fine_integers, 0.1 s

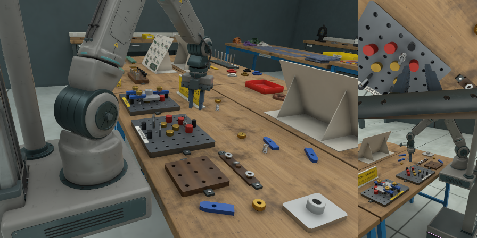R 472 225 126, 0 1 -100, 68 -73 -1, 28. Base. Camera 10 -590 460, 40 83 -39, 91 -42 3
47187,22486,12590,-29155,-11449,-84,2792,0,0,0

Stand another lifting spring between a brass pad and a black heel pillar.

51177,17562,12567,-29159,-11457,-88,3090,-1,0,0
